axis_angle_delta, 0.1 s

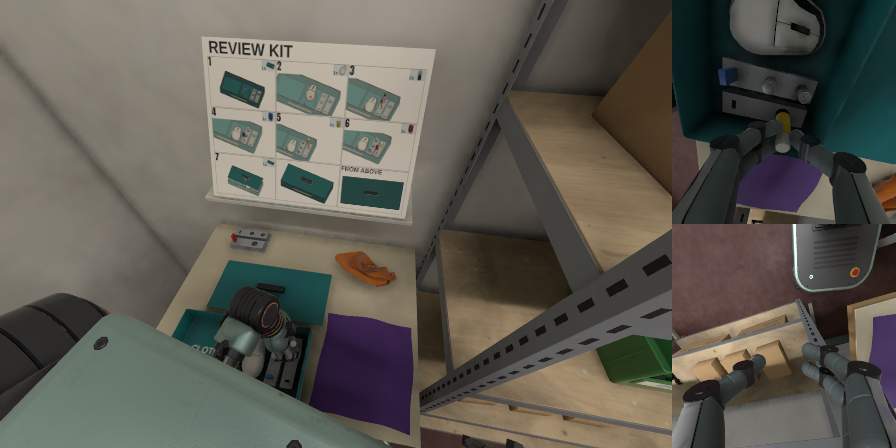R 219 -260 879, 18 -5 -98, 4 100 -4, 39, tips 0 -29 146, 12 27 147, -12 27 147. L 266 210 880, 7 -15 -99, 91 41 0, 7, tips 0 13 145, 12 -9 147, -12 -13 147. Base. Head 22 50. Camera 122 28 1596, 60 24 -77, 37 -93 0

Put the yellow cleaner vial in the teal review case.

right position: 0.0 0.0 0.0; rotation: -0.98 -0.19 -0.07 0.1; thumb: 0.0 0.0 0.0; index: 0.0 0.1 0.0; middle: 0.0 0.1 0.0
left position: -0.1 0.1 -0.6; rotation: -0.47 -0.88 0.03 0.7; gripper: 0.0; thumb: 0.0 -0.5 -0.2; index: 0.0 0.3 -0.1; middle: 0.0 0.4 -0.1
base: 0.0 0.0 0.0
